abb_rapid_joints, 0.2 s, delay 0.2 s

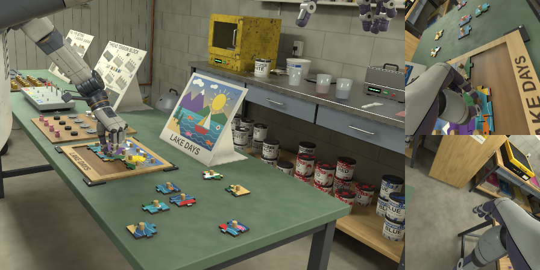R joints 110 17 -82 83 -106 91 -116, 607 -14 469, 0 0 -100, 100 0 0, 96, tips 15 -12 123, 21 106 124, 4 106 125, -13 107 122, -28 104 102. L joints 54 92 -106 69 -13 54 60, 300 617 26, 0 -3 -100, -64 77 -2, 3, tips 15 -33 124, 16 -57 126, 6 -44 67, -10 -41 59, -22 -41 54. Torso joints 791. Camera 247 -568 478, 27 91 -31, 96 -26 7
T_ROB_R: MoveAbsJ [110.3,17.5,-81.5,83.0,-106.2,91.3,-115.8], vmax, fine, tool0;
T_ROB_R: g_MoveTo 96.0;
T_ROB_R: Set_thumb [15.0,-12.0,123.1];
T_ROB_R: Set_index [21.1,105.6,124.2];
T_ROB_R: Set_middle [4.0,106.3,125.3];
T_ROB_R: Set_ring [-12.5,106.7,121.6];
T_ROB_R: Set_little [-28.1,104.4,102.2];
T_ROB_L: MoveAbsJ [53.5,92.5,-105.8,68.6,-12.7,53.8,59.8], vmax, fine, tool0;
T_ROB_L: g_MoveTo 2.9;
T_ROB_L: Set_thumb [15.4,-32.6,124.4];
T_ROB_L: Set_index [16.3,-56.7,126.1];
T_ROB_L: Set_middle [6.4,-44.2,66.7];
T_ROB_L: Set_ring [-9.7,-41.2,59.5];
T_ROB_L: Set_little [-21.6,-40.7,54.1];
Set_torso [790.7];

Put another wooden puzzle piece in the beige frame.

T_ROB_R: MoveAbsJ [110.3,17.6,-81.5,83.1,-106.1,91.2,-115.8], vmax, fine, tool0;
T_ROB_L: MoveAbsJ [55.0,95.0,-101.5,72.7,-19.2,53.5,66.5], vmax, fine, tool0;
T_ROB_L: g_MoveTo 19.2;
T_ROB_L: Set_thumb [15.3,-22.8,124.3];
T_ROB_L: Set_index [15.3,-70.0,125.0];
T_ROB_L: Set_middle [6.4,-42.2,70.7];
T_ROB_L: Set_ring [-9.7,-41.2,61.5];
T_ROB_L: Set_little [-21.6,-39.7,58.1];
